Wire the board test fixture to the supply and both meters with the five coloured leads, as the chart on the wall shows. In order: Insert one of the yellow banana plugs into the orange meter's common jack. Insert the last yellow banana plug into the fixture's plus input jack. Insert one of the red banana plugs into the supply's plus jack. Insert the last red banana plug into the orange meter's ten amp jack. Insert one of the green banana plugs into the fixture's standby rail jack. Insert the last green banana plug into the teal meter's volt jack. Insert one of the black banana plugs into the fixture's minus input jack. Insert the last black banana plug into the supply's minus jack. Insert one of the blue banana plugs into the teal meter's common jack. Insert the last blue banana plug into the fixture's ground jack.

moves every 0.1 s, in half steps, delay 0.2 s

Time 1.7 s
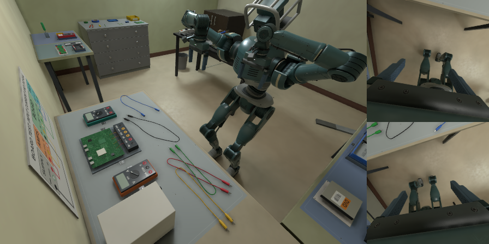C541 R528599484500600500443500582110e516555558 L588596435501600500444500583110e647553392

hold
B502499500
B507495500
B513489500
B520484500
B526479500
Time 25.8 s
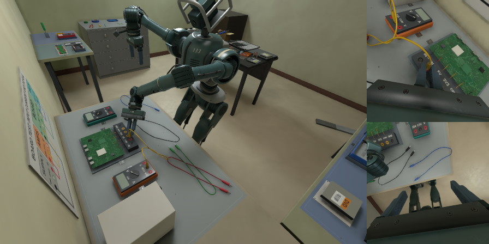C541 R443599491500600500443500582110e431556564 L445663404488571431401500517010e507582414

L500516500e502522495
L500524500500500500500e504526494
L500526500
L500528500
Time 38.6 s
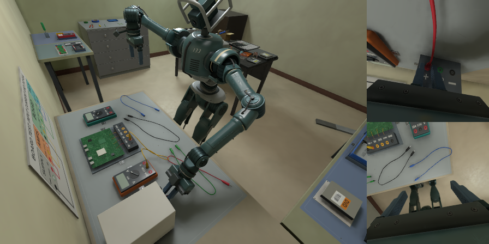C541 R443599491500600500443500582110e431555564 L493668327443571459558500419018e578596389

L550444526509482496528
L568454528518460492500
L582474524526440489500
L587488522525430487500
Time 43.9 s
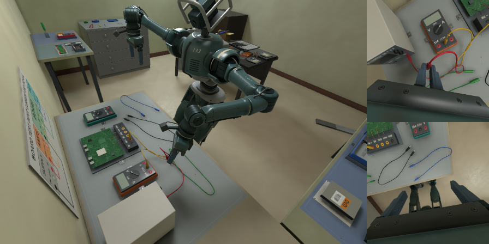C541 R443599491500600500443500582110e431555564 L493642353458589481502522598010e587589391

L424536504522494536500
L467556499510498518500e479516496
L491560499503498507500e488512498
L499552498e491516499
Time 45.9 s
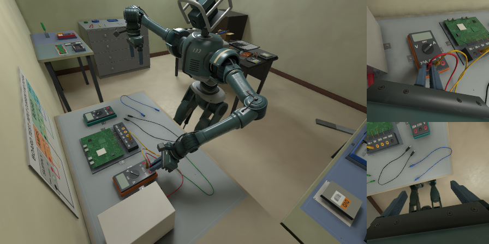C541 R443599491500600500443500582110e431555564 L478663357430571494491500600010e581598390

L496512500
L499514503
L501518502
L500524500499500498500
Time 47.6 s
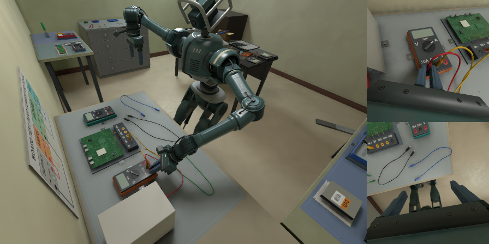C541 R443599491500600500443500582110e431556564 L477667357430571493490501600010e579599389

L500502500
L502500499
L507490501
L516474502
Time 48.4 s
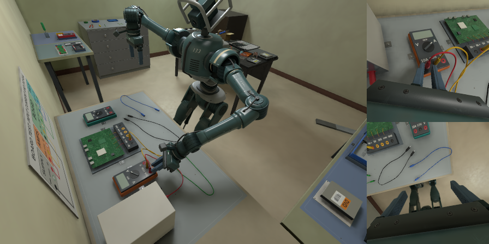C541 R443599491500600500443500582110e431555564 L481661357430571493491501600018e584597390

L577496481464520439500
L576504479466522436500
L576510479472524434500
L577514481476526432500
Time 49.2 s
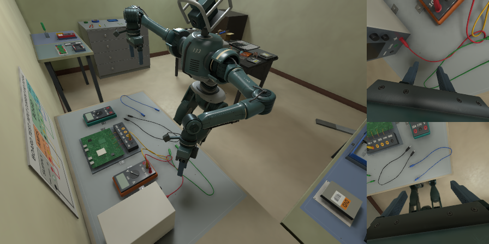C541 R443599491500600500443500582110e431555564 L515657349501595469542528586046e583591390

L561540485499520442500
L544552490503514455500
L524546496502508475500
L508534499
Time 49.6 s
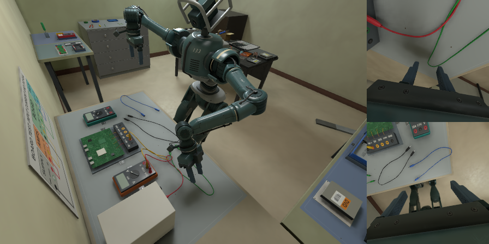C541 R443599491500600500443500582110e431555564 L528662346535586463563508577046e577591389

L502520499499500498500
L500510500
L498504501
hold
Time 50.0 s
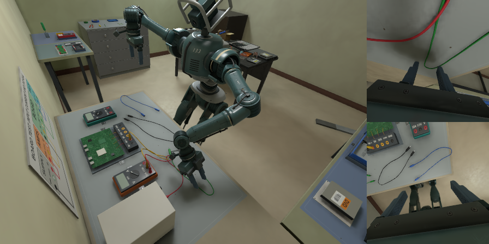C541 R443599491500600500443500582110e431555564 L532670345543582462566500575046e572594388

hold
L495508498501500502475
L491518495
L494522496
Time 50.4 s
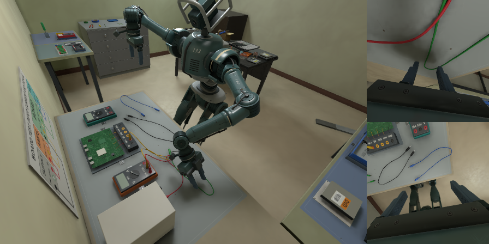C541 R443599491500600500443500582110e431555564 L531671345543582463566500575045e572595388

L497522499
L500518500
L500510500
hold
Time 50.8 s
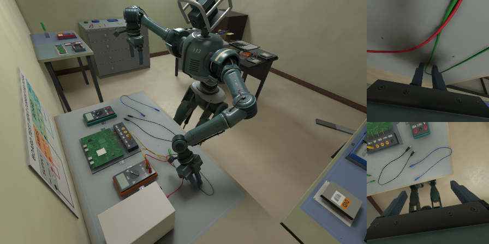C541 R443599491500600500443500582110e431555564 L530676345543582463566500575021e570596388

hold
L500504500500500500479
hold
hold
hold
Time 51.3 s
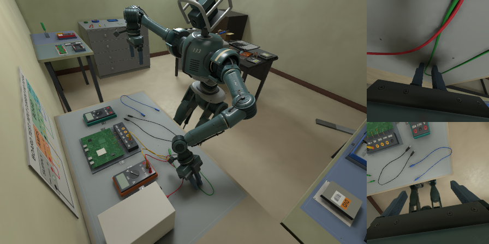C541 R443599491500600500443500582110e431555564 L531676345544582463566499575016e569596388

hold
hold
hold
hold
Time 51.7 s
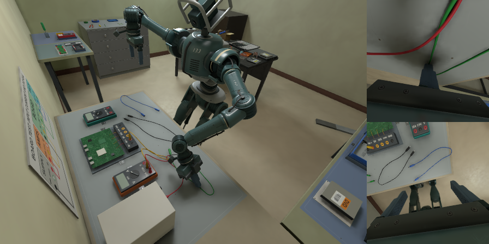C541 R443599491500600500443500582110e431556564 L531676345544582463566499576000e569596388

L505500487
L514496477
L527492467
L536488461
L540490455
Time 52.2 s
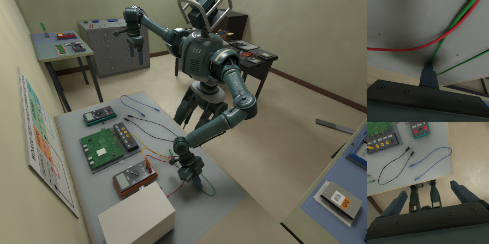C541 R443599491500600500443500582110e431556564 L533676342543582463566499575000e570596388

L541494452e513494501
L541496452e509494501
L541496452
L543500453
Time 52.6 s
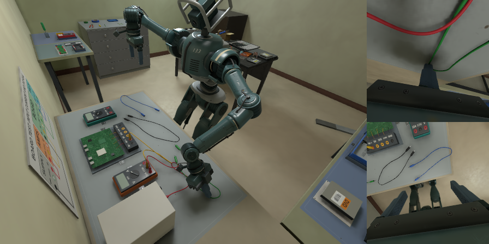C541 R443599491500600500443500582110e431555564 L542674330543582463566500575000e574595388

L541504452
L541502452498500501500
L539502453
L541502454
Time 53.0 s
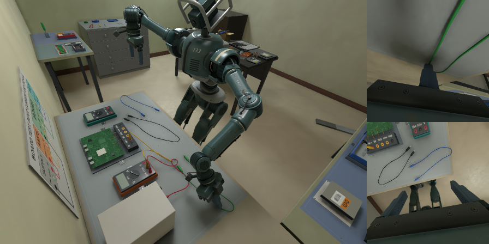C541 R443599491500600500443500582110e431555564 L551674320543582463566500575000e575596389

L539502453
L541500452
L538500456
L529502466
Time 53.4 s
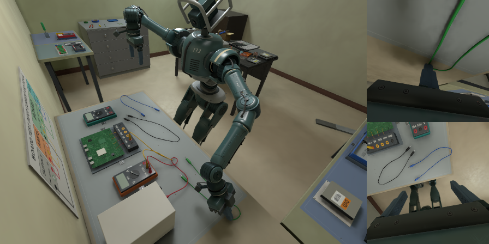C541 R443599491500600500443500582110e431555564 L559674311543582463566500576000e574598389

L518500477
L509500490
hold
hold
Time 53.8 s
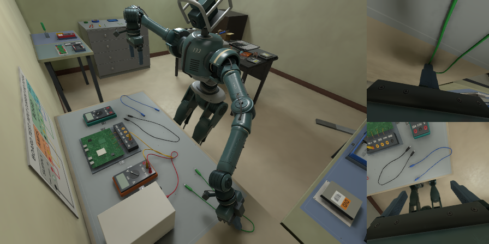C541 R443599491500600500443500582110e431555564 L565674304543582463566500575000e569601388

L500500500500500500540
L500500500500500500540
L500500500500500500539
hold
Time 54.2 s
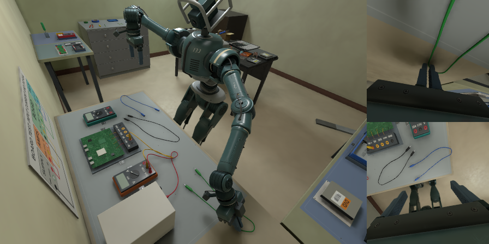C541 R443599491500600500443500582110e431555564 L565674304543582462566500575011e569601388

hold
hold
hold
hold
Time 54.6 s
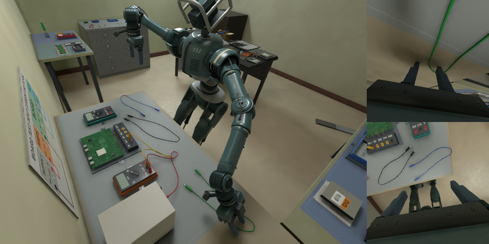C541 R443599491500600500443500582110e431555564 L565674304543582462566500575046e569601388

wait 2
L500498500
L500488500
L498472501502504499500
L491452508512518502500
L479442517523536503500
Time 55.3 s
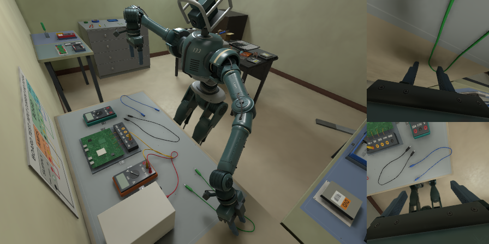C541 R443599491500600500443500582110e431555564 L565673304543582462566500575046e570601388

L470456526534552503500
L463476531539562505500
L459490532538568508500
L459492532533572510500
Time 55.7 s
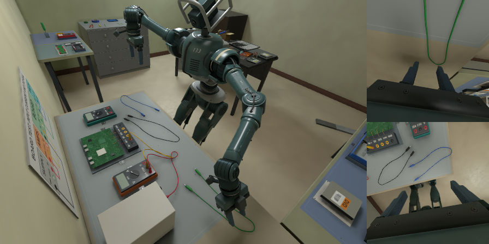C541 R443599491500600500443500582110e431555564 L560663309531590468586489551046e578594389

L459494532529574512500
L462494533526574515500
L460496534522574517500
L459496532519574518500e507494501
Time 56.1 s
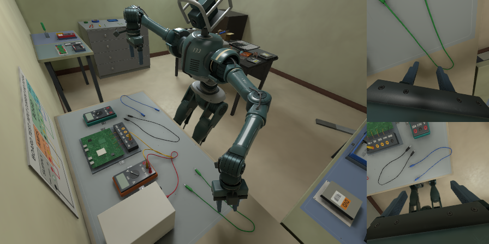C541 R443599491500600500443500582110e431555564 L550661317506598483599492489046e583593390

L459496532514576522500
L459496532509576527500
L462498533505574528500
L460500534502572530500
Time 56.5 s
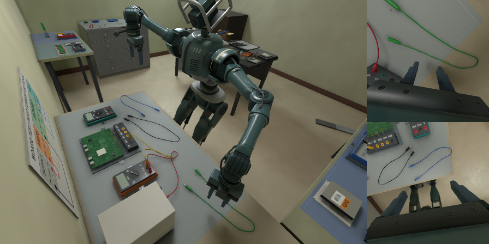C541 R443599491500600500443500582110e431555564 L542660323487599496582509443046e584592390

L460500534498572531500
L461500532495572535500
L461502532490570539500
L460504534487568540500
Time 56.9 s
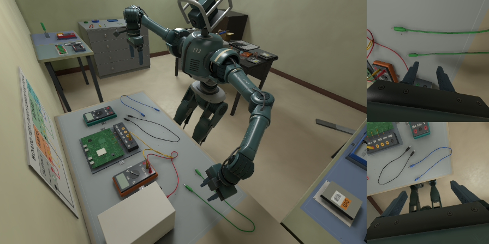C541 R443599491500600500443500582110e431555564 L532660332463592512529524407046e585595391

L462504533483564542500
L461508532481562543500
L467524529480554541500
L472540525483544537500
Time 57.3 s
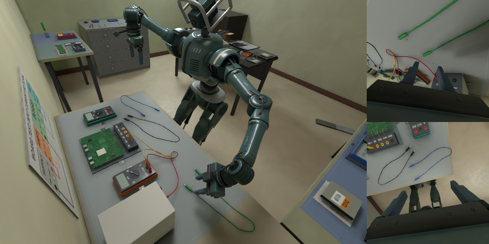C541 R443599491500600500443500582110e431555564 L524661339445579526475514404046e584599391

L484542513490526522500
L493534505495510509500
L498520501
L500512500
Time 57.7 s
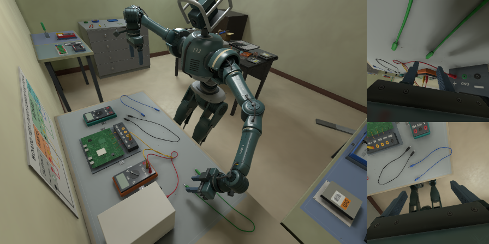C541 R443599491500600500443500582110e431555564 L520668342438571533454501411046e580604390

hold
hold
hold
L496506502500502500480
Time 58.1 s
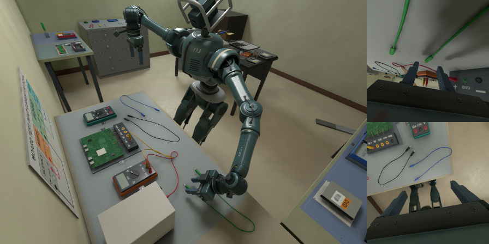C541 R443599491500600500443500582110e431555564 L520670343437571533454500411046e579606391

L493516505500504500500
L493522505
L496522502
L500518500
L500512500
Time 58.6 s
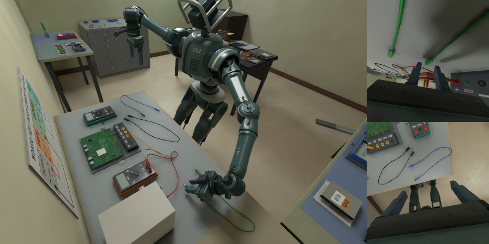C541 R443599491500600500443500582110e431555564 L519673343438571534452500412028e577608391

hold
hold
L500502500499500498475
hold
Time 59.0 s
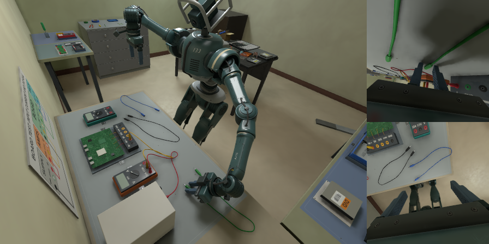C541 R443599491500600500443500582110e431555564 L519676343438570534452500412026e575609391

hold
hold
hold
hold
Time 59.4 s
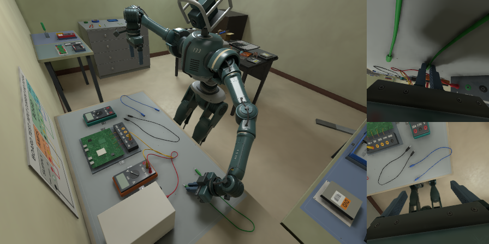C541 R443599491500600500443500582110e431555564 L519676343438571534452500412010e576609391

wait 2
L499488498
L497470499
L489442509493504503500e540456498
L478424520484510504500
L457430536471518508500
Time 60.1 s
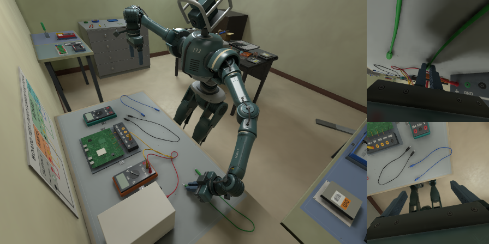C541 R443599491500600500443500582110e431555564 L518671343438571533452499412010e580604390

L433444552458524513500
L417452566447530514500
L409456573440536512500
L405460577437540511500
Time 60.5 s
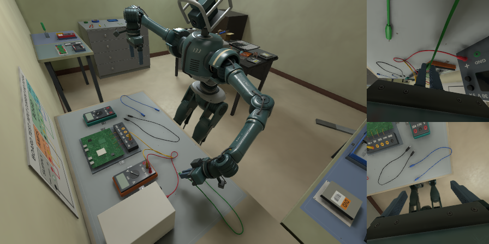C541 R443599491500600500443500582110e431555564 L507657352437574523441474424010e592597393

L403464578436540508500
L403468578436540503500
L403472578435540501500
L403474578434540498500
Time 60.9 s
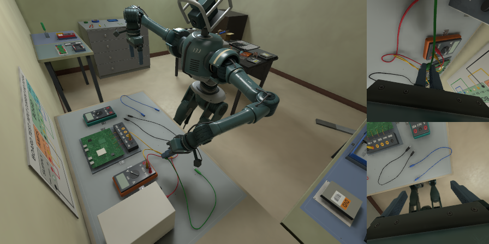C541 R443599491500600500443500582110e431555564 L489650367436576508428444460010e591595393

L403476578434540493500e412496481
L402482576434540489500e395488483
L402484576434540487500
L402488576435540484500
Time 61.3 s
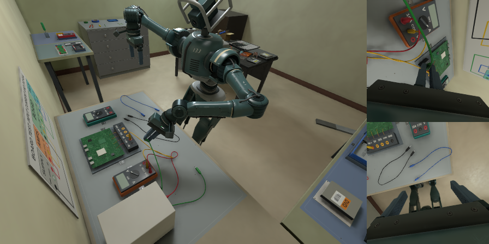C541 R443599491500600500443500582110e431555564 L467644385437577490423438514010e577595389

L403490578435540480500
L406500575439538478500
L409512573442536477500
L434530554457526481500
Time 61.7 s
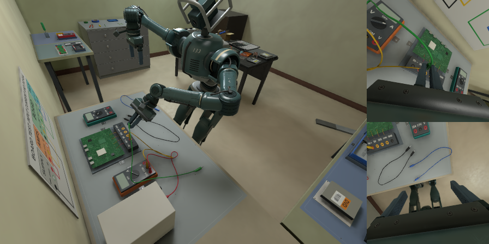C541 R443599491500600500443500582110e431555564 L446641401440574472429466562010e548593389

L463550531476514490500
L486560513490506496500
L497554503
L501544502
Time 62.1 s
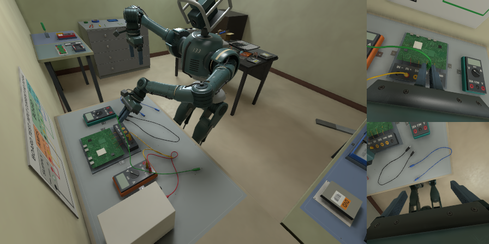C541 R443599491500600500443500582110e431555564 L431649413442571459442499581010e525595399

L500532500
L500522500
L500512500
L500506500
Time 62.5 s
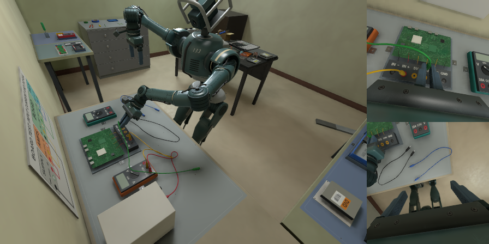C541 R443599491500600500443500582110e431555564 L431657414442571459442500582010e524598399

hold
hold
hold
L509500507
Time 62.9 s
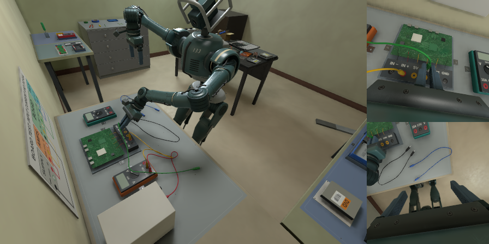C541 R443599491500600500443500582110e431555564 L431659414442571459442500582010e524599400

L519504514
L524506516
L521506515
L513506510
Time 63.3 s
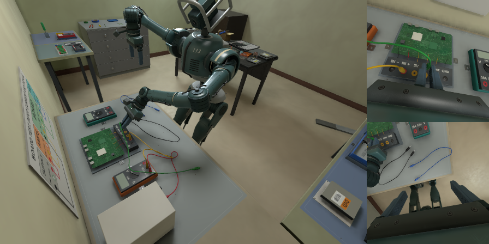C541 R443599491500600500443500582110e431555564 L433659415442571459442500582010e525599399

L504510505
L497510499
L494510496
L497512497
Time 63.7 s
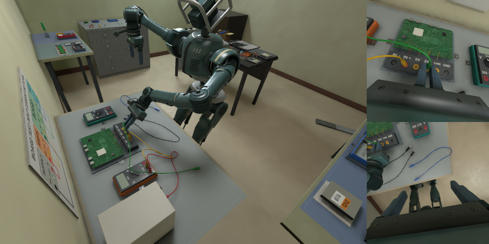C541 R443599491500600500443500582110e431555564 L436661417442571459442500582010e526600399

L500512500
L502518499
L502522499
L502526499
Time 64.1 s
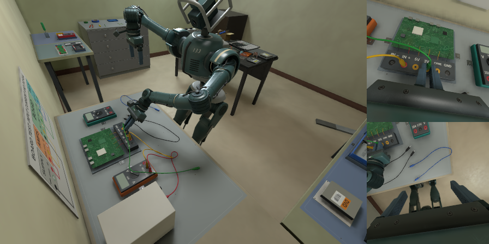C541 R443599491500600500443500582110e431555564 L435663417442571459442500582010e526602399

L502528499
L501524497
hold
hold
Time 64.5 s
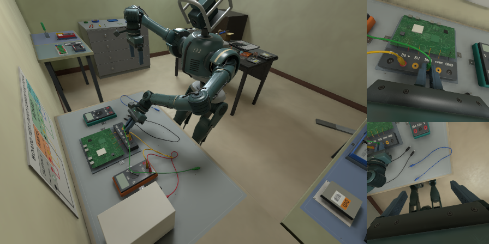C541 R444599491500600500443500582110e431555564 L435666417441570459442500582010e526603399

L502514499
L502508499
L502502499
L502496499
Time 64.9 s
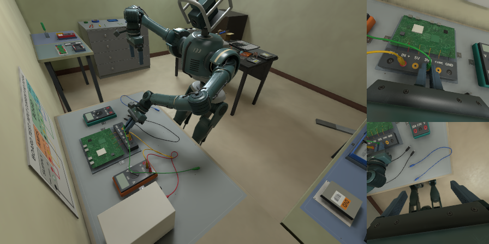C541 R443599491500600500443500582110e431556564 L435666417442570459442500582010e526603399

hold
hold
L502498499500500500510
L502500499498500501508
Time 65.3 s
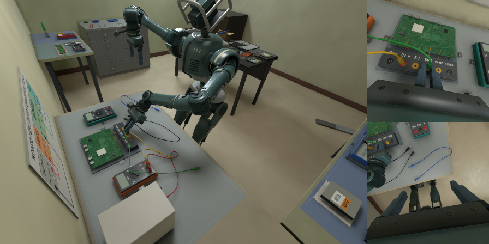C541 R443599491500600500443500582110e431555564 L435666417442571460442500582010e526603399

hold
L500500500
L503490503
L509478507
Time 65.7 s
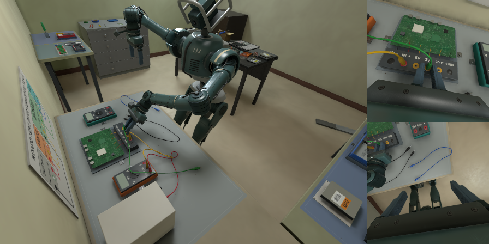C541 R443599491500600500443500582110e431555564 L435666417442570459442500582018e526603399

L521460513502500499500
L536446517503498497528
L561444511511494491500
L583446502520488485500
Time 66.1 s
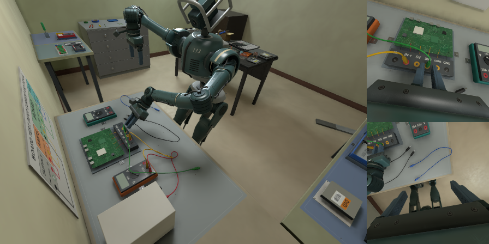C541 R443599491500600500443500582110e431555564 L440657420443571459442500581023e528598397

L598450491525484481500e569458469
Re500500500 L606456483530482479500e580458473
L610458482531480476500
L611458481530478474500
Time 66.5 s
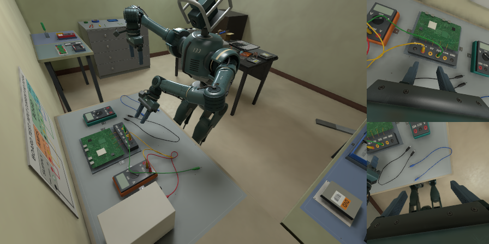C541 R443599491500600500443500582110e431555564 L457647419455582466435495575046e538592392

L610456484528478473500
L610456484527478471500
L604458484523480473500
L591462485520480476500
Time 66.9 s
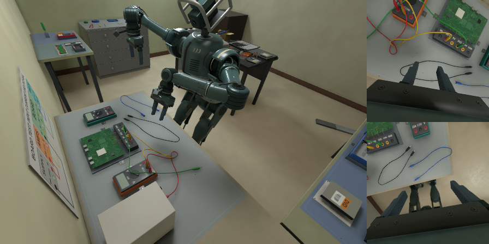C541 R443599491500600500443500582110e431556564 L485637414479596481421495561046e562585388

L567472489516486482500
L543484493510492487500
L520494496
L506498498501498497500
